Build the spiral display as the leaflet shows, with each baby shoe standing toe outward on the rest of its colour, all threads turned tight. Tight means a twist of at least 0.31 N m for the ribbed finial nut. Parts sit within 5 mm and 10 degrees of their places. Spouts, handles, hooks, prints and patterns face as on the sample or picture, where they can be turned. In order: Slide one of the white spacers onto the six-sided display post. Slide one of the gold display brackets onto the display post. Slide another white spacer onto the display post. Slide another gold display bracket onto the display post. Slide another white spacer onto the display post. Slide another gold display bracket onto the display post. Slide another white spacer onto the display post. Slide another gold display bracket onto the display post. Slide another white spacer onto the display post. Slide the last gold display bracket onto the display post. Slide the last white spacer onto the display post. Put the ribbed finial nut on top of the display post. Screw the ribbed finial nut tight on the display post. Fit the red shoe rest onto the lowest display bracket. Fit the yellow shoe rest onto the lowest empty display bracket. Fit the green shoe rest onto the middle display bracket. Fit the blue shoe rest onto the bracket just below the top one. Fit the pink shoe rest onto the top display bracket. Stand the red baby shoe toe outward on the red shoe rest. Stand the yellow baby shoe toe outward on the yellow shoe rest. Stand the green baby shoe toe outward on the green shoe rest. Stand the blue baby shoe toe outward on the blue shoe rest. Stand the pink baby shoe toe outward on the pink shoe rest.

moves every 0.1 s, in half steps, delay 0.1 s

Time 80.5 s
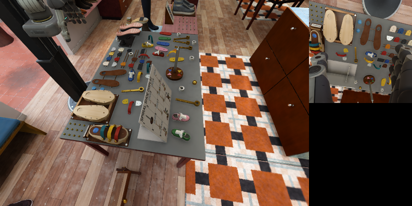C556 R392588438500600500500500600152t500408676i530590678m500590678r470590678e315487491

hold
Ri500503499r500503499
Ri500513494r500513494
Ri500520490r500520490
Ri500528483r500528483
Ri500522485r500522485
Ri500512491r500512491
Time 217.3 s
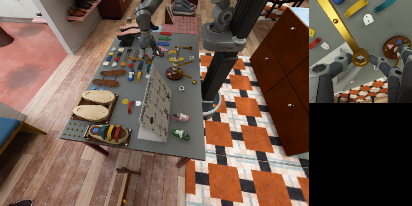C556 R495644457508599488577501564035t500470675i530595676m500528678r470594676e572527502

R543394550500522497500
R540406543501520498500
R535424534501514498500
R522452521501508498500
R509478509501504498500
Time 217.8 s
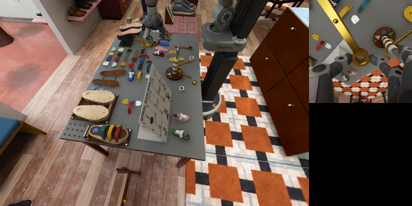C556 R502624467507599487585501553035t500470675i530595676m500528678r470594676e591516507

hold
hold
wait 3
R504498498
hold
hold
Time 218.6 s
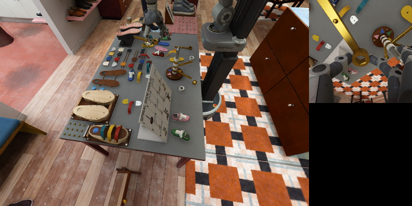C556 R502624467507599488585500553035t500470675i530595676m500528678r470594676e591516507

hold
B496500500
B484500500
B469500500
B456500500
B449500500
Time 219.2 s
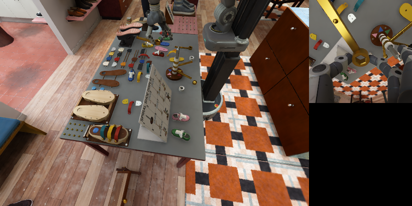C556 R514624466508599488585500553035t500470675i530595676m500528678r470594676e603516506

R506500499499500502500 B448500499
B453500499
B460500503
B477500501
hold
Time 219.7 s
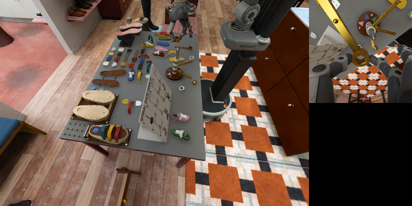C556 R541621462505599487585502553035t500470675i530595676m500528678r470594676e619519503

hold
hold
hold
hold
hold
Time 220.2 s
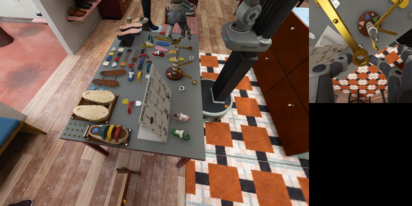C556 R537624463507599487585501553035t500470675i530595676m500528678r470594676e618520504

hold
hold
hold
hold
E494501
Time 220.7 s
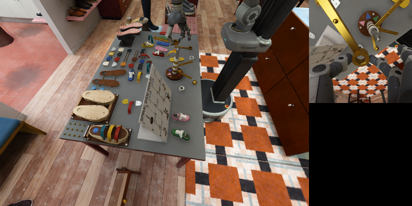C556 R537624463507599487585501553035t500470675i530595676m500528678r470594676e618520504

E473503
E442506
E408509
E382512
E367514
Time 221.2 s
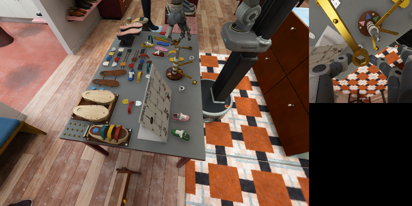C556 R537624464507599487585501553035t500470675i530595676m500528678r470594676e618520504

E367514
E380512
E407509
E443506
hold
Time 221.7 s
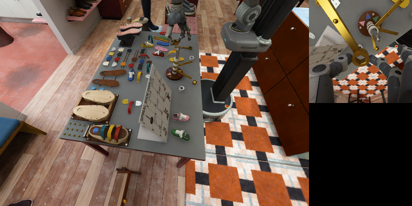C556 R537624464507599487585501553035t500470675i530595676m500528678r470594676e618520504

hold
hold
hold
hold
hold
R509512514500506500500
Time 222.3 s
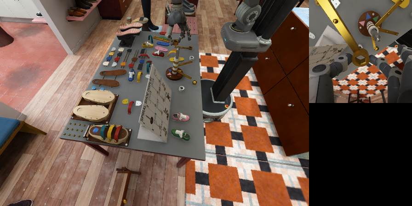C556 R537624464507599487585501553035t500470675i530595676m500528678r470594676e618520504

R521522526500512500500
R530530540500516500500
R536536548500520500500
R534534543499518498500
R525524531500512500500
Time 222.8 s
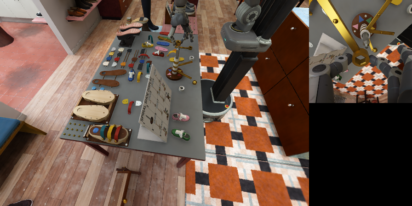C556 R545632475506599486592500538035t500470675i530595676m500528678r470594676e623517507

R513514517502506499500
hold
R497502499500500500500
hold
hold
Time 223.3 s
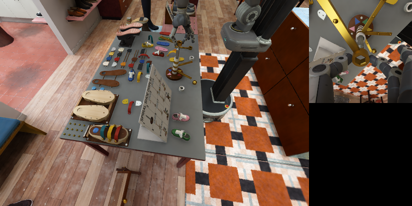C556 R546633476505599486593500537035t500470675i530595676m500528678r470594676e624516507

hold
hold
hold
R498504501
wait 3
R502510499501502502500
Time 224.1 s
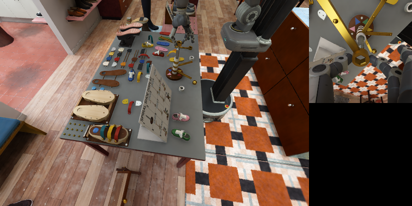C556 R546633476505599486593500537035t500470675i530595676m500528678r470594676e624516507

R503520497
R501528497
R500534500
R500540500
R500542500
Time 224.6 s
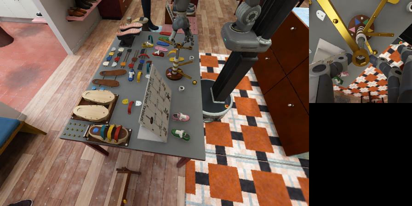C556 R546640476505599486593501536035t500470675i530595676m500528678r470594676e621518506

R500556500
R500570500
R500578500
R501572502
R501548502
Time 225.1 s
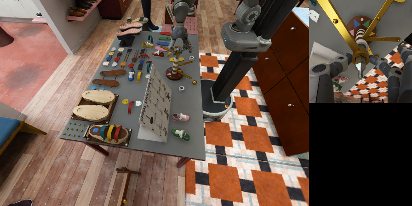C556 R546659476505599486593500536035t500470675i530595676m500528678r470594676e610524505

R500524500
hold
hold
R500502500
hold
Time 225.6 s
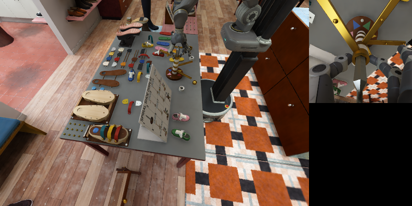C556 R546662476505599486593501536037t500469675i530595676m500529678r470594676e609525505

Rt500522492m500464485
Rt500508498m500487497
Rt500499500m500501500
Rt500498500m500502500
Rt500497500m500503500
Rt500496500m500503500
Rt500493500i500514493m500506500r500513493
Ri500517491r500520489
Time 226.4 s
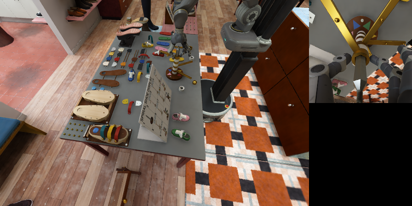C556 R546662476504599486593501536048t500463676i530601673m500535678r470601673e609525505

Rt500496500i500517490m500503500
Ri500516489r500517489
R500498500i500514490r500512491
R500474500i500510492r500509493e527482509
R501444502e543472511
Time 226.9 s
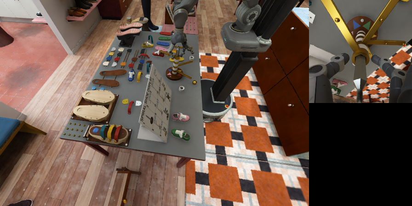C556 R546659475504599486593501536053t500461675i530623659m500537678r470622659e610524505

R504414505i500502498r500502498e561464509
R508400510499498498500t500498501i500504496m500502500e570460510
R522414536497494497500
R538444565492488495500t500499500
R549490584489484494500i500503497
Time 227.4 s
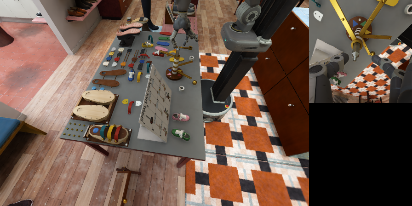C556 R551637483506598484592501540056t500459676i530621660m500538678r470624657e626515510

R556532590488482492500
R558558585488482492500
R560568578491482493500i500503497
R560574573491484493500
R558580568491486493500
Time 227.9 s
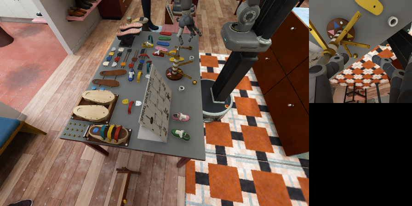C556 R567651506516596475584501555056t500460676i530620661m500539678r470624657e625516519

R556586562493486494500i500503497
R556588558493486494500
R557590553493486494500i500503497e464530550
R556592551495488493500i500503497
R555594548495488493500i500503497
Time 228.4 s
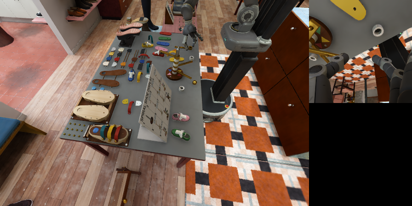C556 R583675522525592470576500565056t500460676i530618663m500539678r470624657e611527533

R551594543496488495500i500503497
R541580534499492496500
R530558523499494496500i500505496
R517532511
Ri500505496
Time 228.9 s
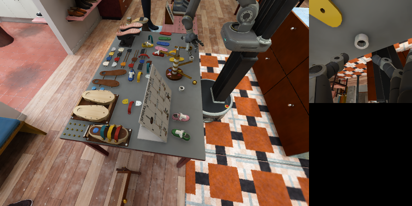C556 R593694529531590469570500571056t500460676i530619662m500539678r470624657e600539544

Ri500505496
R500502500i500504496
R500506500
R500528500i500504496
R500552500
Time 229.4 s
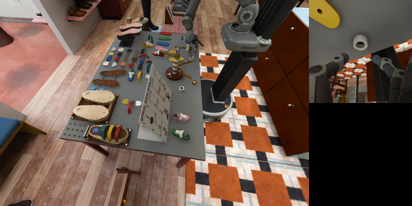C556 R594697530531590470570500571056t500460676i530621661m500539678r470624657e598541544

R500556500e483528517
R500546500t500504500i500504496m500495500
R500534500501500502500t500512500m500488500
R500524500m500488500
R500514500t500504500m500498500
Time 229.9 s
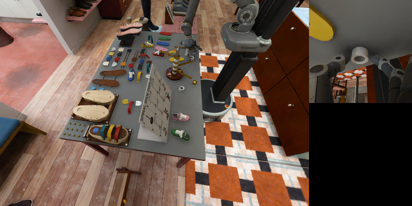C556 R593707530531590469570500571039t500468676i530620661m500530679r470624657e593550549

R500506500t500503499i500503497m500493498r500498501
Rt500508498i500499500m500485495r500493506
Rt500513496i500496503m500478493r500492506
R500498500i500494504r500492506
R497476497t500514496i500495503r500492506
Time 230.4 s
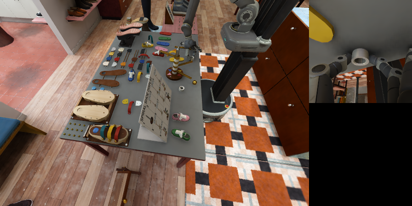C556 R593706530531590469570500571036t500468675i530610669m500528678r470615664e593550549

R490450491i500497502r500492505
R470428477500496500500r500492505
R449416462500492500500i500502498m500480494r500492505
R441412452499492498500r500493504
R440410450499492498500i500503498r500493504e544442447
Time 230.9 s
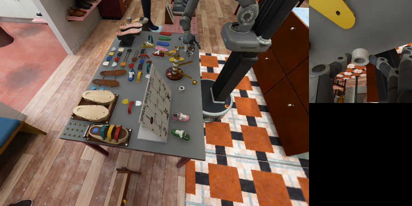C556 R582684521532590472567500574036t500469675i530603673m500528678r470604671e600536536

R442408449499492498500r500493504e547446454
R444406449499492498500
R445408446497492499500r500494503
R447408445498492501500
R448410443500492500500
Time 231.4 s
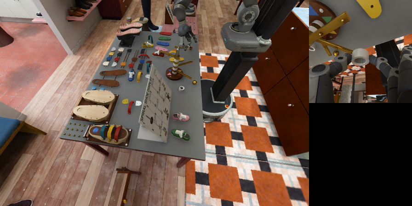C556 R568660508533591474562500579036t500469675i530604673m500528678r470596675e610525524

R449410438499492498500
R446416433497490499500
R443422430497490499500
R442432421499490498500
R442448415500490500500
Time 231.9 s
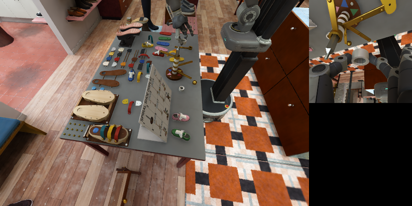C556 R553637489536590477554499584036t500469675i530605672m500528678r470595676e611524516

R451470422500490500500
R464490441497492499500e472518487
R480500469e485510499
hold
R502502499
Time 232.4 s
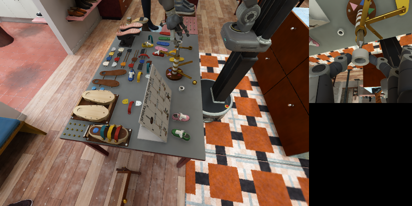C556 R545633476538590479550500587036t500469675i530605672m500528678r470595676e604528512

hold
R500506500
R500512500
R500520500501500502500
R499528498
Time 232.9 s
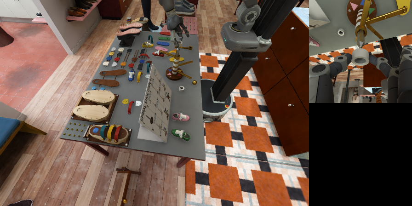C556 R545636476537590479550500587036t500469675i530605672m500528678r470595676e604528512

R499534498
R500538500
R500542500
R500548500
R500552500
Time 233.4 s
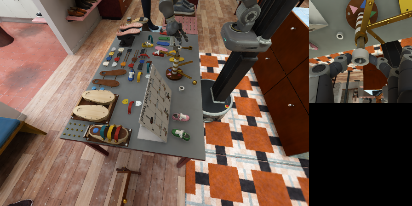C556 R545647476537590479550500587036t500469675i530605672m500528678r470595676e600532512

R500554500
R500552500
R501538502
R500522500
hold
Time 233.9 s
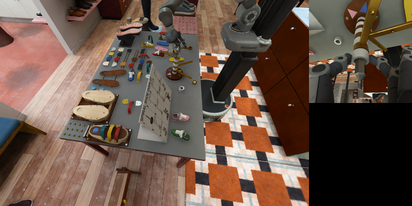C556 R545657476537590479550500587036t500469675i530605672m500528678r470595676e595536512

hold
hold
Rt500510497i500502498m500484495
Rt500503499i500501499m500495499
Rt500499500i500501500m500501500
Rt500498500m500502500
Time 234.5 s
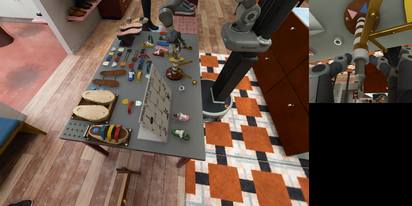C556 R545657476537591479550500587038t500468675i530602674m500530678r470595676e595536512

Rt500497500m500503500
Rt500496500m500503500
Rt500493500i500510493m500506500r500514493
Rt500495500i500513491r500517491
Ri500513491r500517490
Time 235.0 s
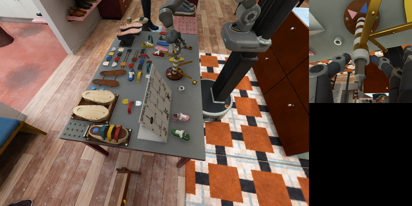C556 R545657476537591479550500587051t500462675i530612667m500536678r470606671e595536512

Ri500511491r500516489
R501498502r500513490
R501474502
R501444502i500505496r500504497
R501416515500498500500r500505496
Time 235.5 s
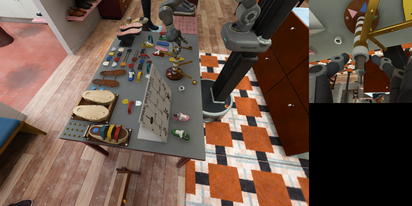C556 R545650476537591479550500587053t500461675i530620662m500537678r470621660e598533512

R500406534500496500500t500498501i500505496m500501500r500504497e548460518
R502430568499490498500
R506464599499486498500
R511498613499484498500i500502498m500501500
R519522617501482497500
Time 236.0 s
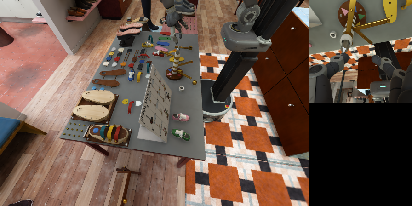C556 R547636500539591483539501592056t500459676i530623659m500538678r470625657e606527519

R524536613501482497500
R531546608500482500500
R537552603500482500500
R540556600502484499500e507502536
R544560592502484499500
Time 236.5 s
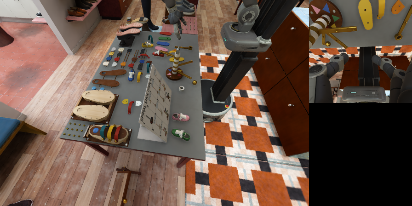C556 R557649529542590489524501597056t500459676i530623659m500539678r470625657e606529529

R549564588502484499500
R556566584502484499500
R559568580503484501500
R560572578503486501500
R564572572502486499500
